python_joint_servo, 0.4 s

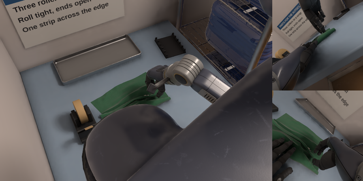R joints -21 8 -7 100 -12 -71 21, 464 -42 884, 2 1 -100, 99 13 2, 16, tips 15 31 124, 24 62 125, 6 63 125, -10 40 66, -22 39 59. L joints -28 -23 -19 95 -76 -45 87, 358 46 809, 45 0 -90, -90 0 -45, 29, tips 55 -104 74, 27 -144 97, 5 -153 102, -18 -145 97, -40 -123 85. Torso joints 660. Base. Camera -54 265 1643, 57 -25 -78, -44 -90 -3
right.servo_j([-0.362, 0.134, -0.123, 1.739, -0.211, -1.238, 0.360])
right.gripper.move(0.016)
right.move_thumb(0.015, 0.031, 0.124)
right.move_index(0.024, 0.062, 0.125)
right.move_middle(0.006, 0.063, 0.125)
right.move_ring(-0.010, 0.040, 0.066)
right.move_little(-0.022, 0.039, 0.059)
left.servo_j([-0.486, -0.395, -0.339, 1.655, -1.335, -0.790, 1.526])
left.gripper.move(0.029)
left.move_thumb(0.055, -0.104, 0.074)
left.move_index(0.027, -0.144, 0.097)
left.move_middle(0.005, -0.153, 0.102)
left.move_ring(-0.018, -0.145, 0.097)
left.move_little(-0.040, -0.123, 0.085)
torso.move(0.660)
base.move(0.000, 0.000, 0.000)

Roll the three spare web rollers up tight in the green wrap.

right.servo_j([-0.361, 0.118, -0.124, 1.709, -0.217, -1.193, 0.372])
right.move_thumb(0.015, 0.032, 0.124)
right.move_ring(-0.010, 0.041, 0.066)
right.move_little(-0.021, 0.039, 0.059)
left.servo_j([-0.484, -0.394, -0.338, 1.656, -1.326, -0.788, 1.518])
left.gripper.move(0.028)
left.move_middle(0.005, -0.150, 0.105)
left.move_ring(-0.017, -0.145, 0.097)
left.move_little(-0.040, -0.122, 0.086)
